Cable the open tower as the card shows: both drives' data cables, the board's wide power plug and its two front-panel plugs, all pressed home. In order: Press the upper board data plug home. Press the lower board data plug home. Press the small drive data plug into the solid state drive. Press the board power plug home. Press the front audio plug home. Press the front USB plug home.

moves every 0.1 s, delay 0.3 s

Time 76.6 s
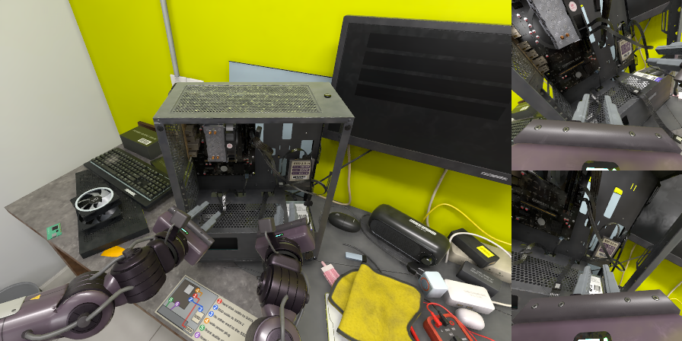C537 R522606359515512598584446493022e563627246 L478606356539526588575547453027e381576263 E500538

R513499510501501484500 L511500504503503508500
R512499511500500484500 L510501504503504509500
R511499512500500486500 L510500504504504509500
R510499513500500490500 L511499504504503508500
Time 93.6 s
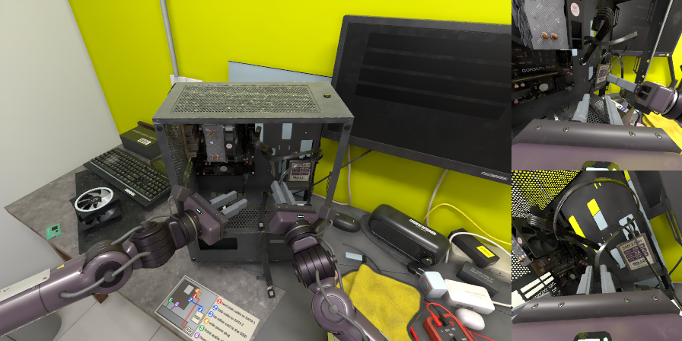C537 R517600374479487597590536525013e583622252 L492602361569514571572501430027e385583266 E500538

R513487513501514488500
R516485516504513488500
R517485517504512489500e489494522
R517486517504511491500
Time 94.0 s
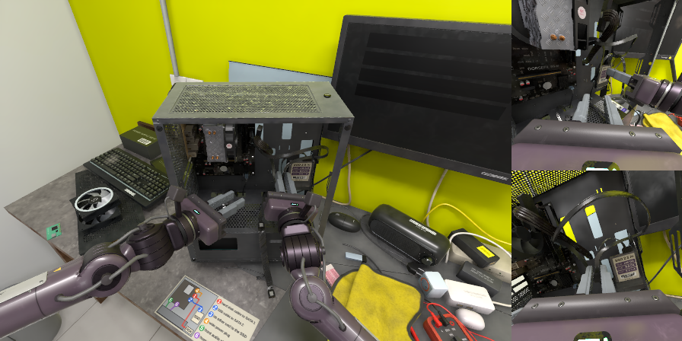C537 R521596379497491600598518505013e575622258 L492602361568514572572500431027e384583265 E500538

R515489516503508493500
R511492514502505496500
R508494511501502498500
R506497508
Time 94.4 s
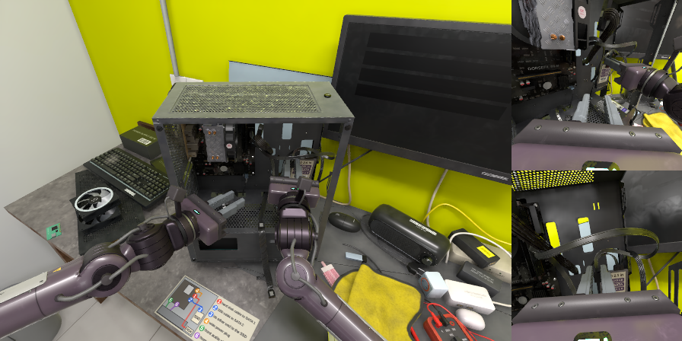C537 R527590387510485598599504490013e571620266 L492602361568514572572500431027e385583265 E500538

R505499505
R503499503
hold
hold
